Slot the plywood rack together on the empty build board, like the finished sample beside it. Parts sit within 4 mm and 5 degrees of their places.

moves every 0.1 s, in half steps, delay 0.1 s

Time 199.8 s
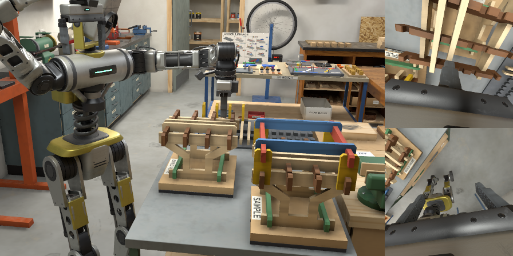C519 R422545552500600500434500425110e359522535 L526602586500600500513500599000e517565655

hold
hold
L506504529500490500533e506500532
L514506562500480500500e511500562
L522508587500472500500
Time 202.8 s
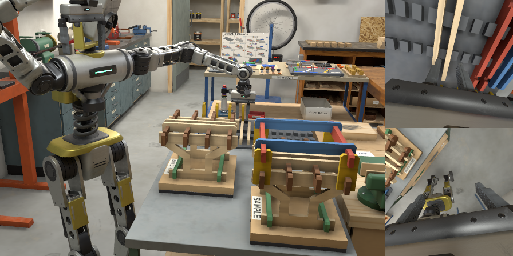C519 R422544552500600500434500425110e360522536 L559646715499600500401499515033e492571731

L500500500
hold
L499502496500500500492
L497510479
L496518461
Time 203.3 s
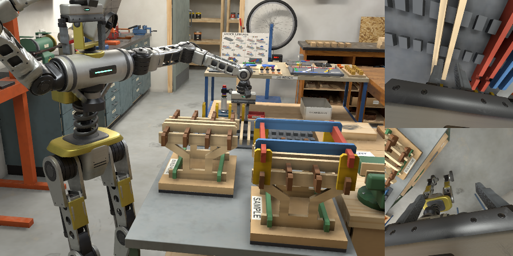C519 R422545552500600500434500425110e360522536 L559647715500600500401500514025e492571731

L494522450499500498500
L495526449
L496530461
L497534479
L499536490
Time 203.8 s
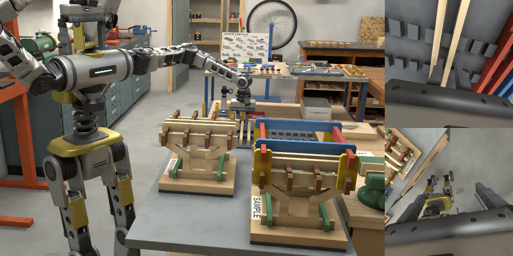C519 R422545552500600500434500425110e360522536 L558656703500600500401500514025e495573728

L500532497
L500518500
L500504500
hold
L498500501500498500475
hold
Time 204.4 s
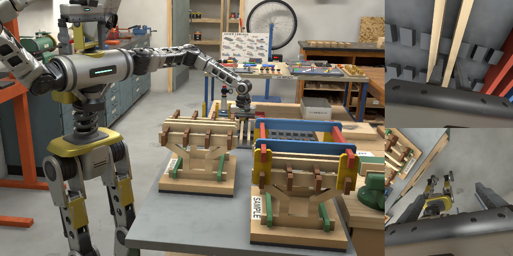C519 R422545552500600500434500425110e360522536 L558660703500600500401500514025e497574726

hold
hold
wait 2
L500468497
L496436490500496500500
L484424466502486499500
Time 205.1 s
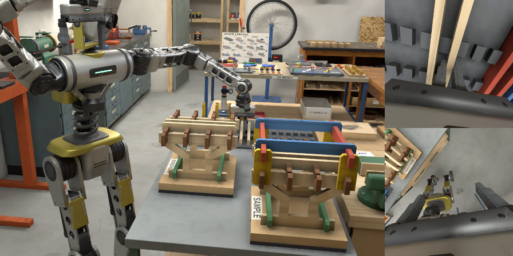C519 R422545552500600500434500425110e360522536 L558655703500600500401500513011e495572728

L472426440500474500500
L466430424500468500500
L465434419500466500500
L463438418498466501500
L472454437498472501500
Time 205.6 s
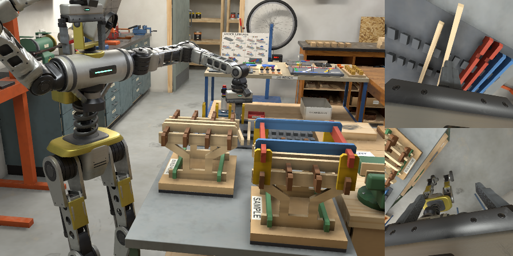C519 R422545552500600500434500425110e360522536 L549636685501600501401501487000e493571729

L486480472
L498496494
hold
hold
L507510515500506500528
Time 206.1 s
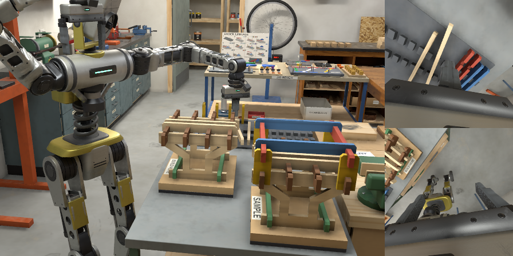C519 R422545552500600500434500425110e360522536 L546631679501600500402501478000e494571729

L515522532500514500500
L519534547500518500500
L522538550500520500500
L521532543500518500500
L515522532500514500500
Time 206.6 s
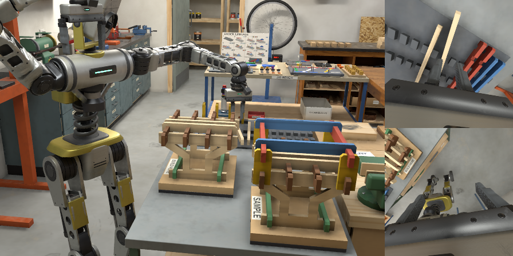C519 R422545552500600500434500425110e360522536 L550638688501600500400501491028e493571730

L509510516500508500500
L502504506
hold
hold
L499520498
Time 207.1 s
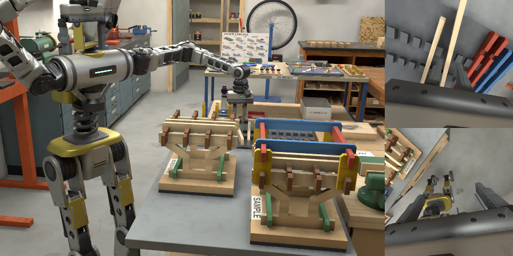C519 R422545552500600500434500425110e360522536 L553641692500600500400500497028e493571730

L499540498
L499546498
L499542498
L500536500
L500528500
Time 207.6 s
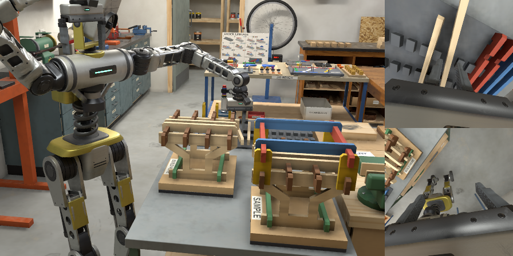C519 R422545552500600500434500425110e360522536 L552650692500600500400500497028e494572728

L500522500
L500518500
L500512500
L500504500500498500500
L500500500
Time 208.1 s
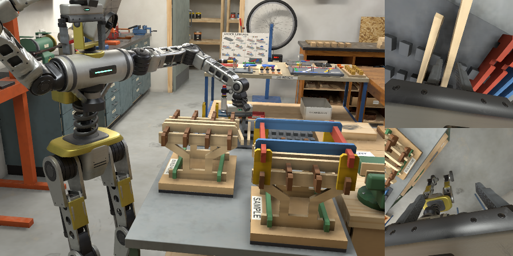C519 R422545552500600500434500425110e360522536 L552656692500600500400500497028e496573727

L500500500500500500472
hold
hold
hold
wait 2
L499468496500498500500
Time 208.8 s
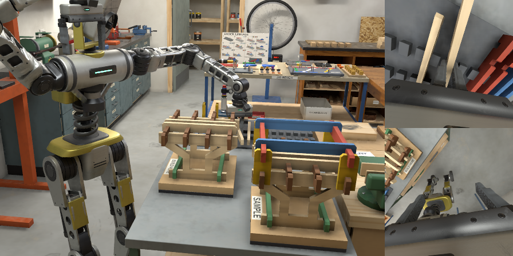C519 R422545552500600500434500425110e360522536 L552656692500600500400500497011e496573727

L495438488500494500500
L483426465500484500500
L472426437500474500500
L467428425500470500500
L466430424500468500500
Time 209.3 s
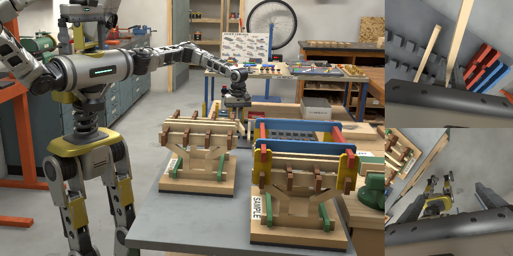C519 R422545552500600500434500425110e360522536 L548639682501600500402501482011e494571729

L466430424500466500500
L466430424498468501500
L466430424498468501500
L466430424498466501500
L465430422500466500500
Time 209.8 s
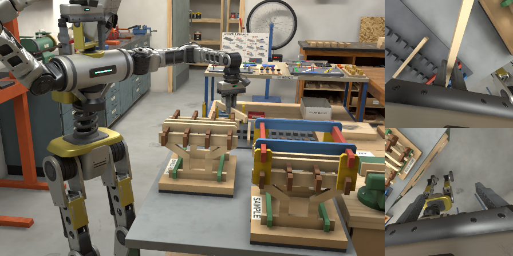C519 R422545552500600500434500425110e360522536 L539622664501600500410501456011e499572724

L465432422500468500500e544496446
L463440421498466501500e544492441
Re499502498 L463452418498464501500e540490433
L462474416501464502500
L461490412500462500500
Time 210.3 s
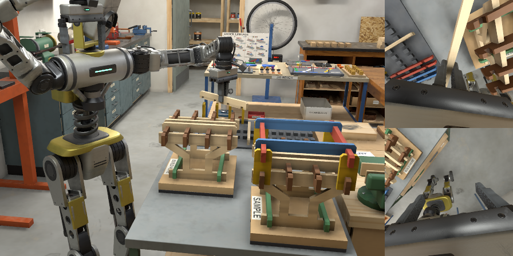C519 R422545552500600500434500425110e359522535 L529605642501600500429500430011e511572708

L460498411498462501500
Re500502500 L460498411498462501500e524486424
L461500412500462500500e520478425
L461498412499460498500e514480419
L460498411497462500500e509478416
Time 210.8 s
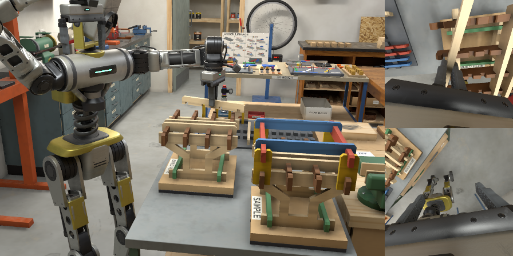C519 R422544552500600500434500425110e360522535 L518603618500600501457501410011e518569687

L462500416498464501500e503472421
L470510438498472501500
L482520460499482498500
L493516482
L499506496500498500500
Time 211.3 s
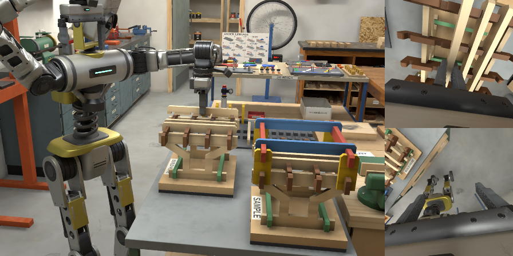C519 R422545552500600500434500425110e360522535 L508606599501600500485501401011e519565668

L500500500
hold
hold
L500504500498500501500
L500508500
L500512500
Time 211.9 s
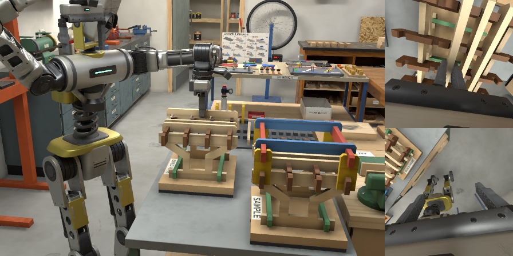C519 R422545552500600500434500425110e360522535 L508607598500600500486500401011e519566668

L500512500
L501510502
L501510502
L500512500
L500512500
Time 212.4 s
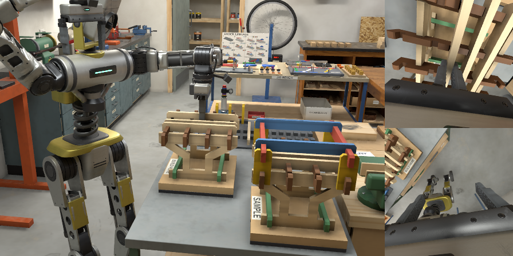C519 R422545552500600500434500425110e360522535 L509610598500600500486500401011e519567669

L500512500
L500512500
L500512500
L497514500
L498516501
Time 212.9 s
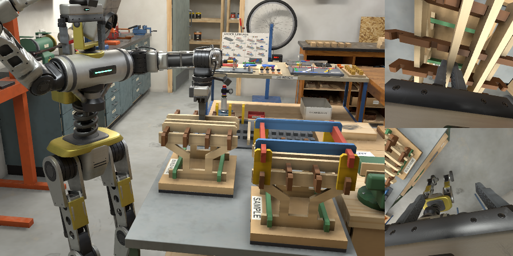C519 R421544552500600500434500425110e360522535 L509612598501600499486499401011e519568669

L500520500
hold
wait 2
L500506500
L500496500
L500494500
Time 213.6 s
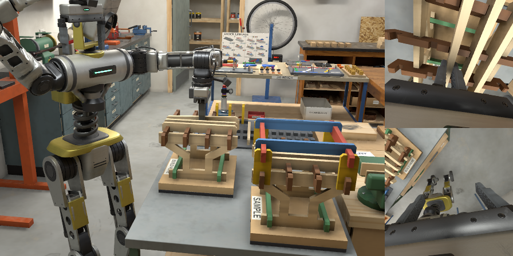C519 R422545552500600500433500425110e360523535 L509613598500600500486500401011e519569669

hold
L500500500
L500504500
L498508501500498500500
L498510501
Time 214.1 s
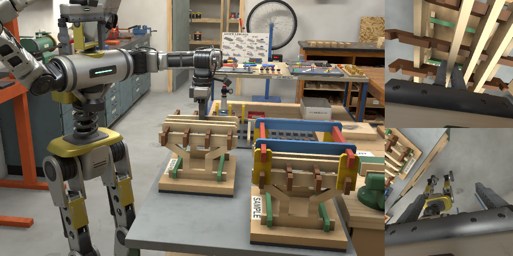C519 R422544552500600500434500425110e360522535 L509612598500600500486500401011e519569669

L498512501
L500512500
L501514502501500502500
L503516500501502502500
L501516502
L501516502501500502500
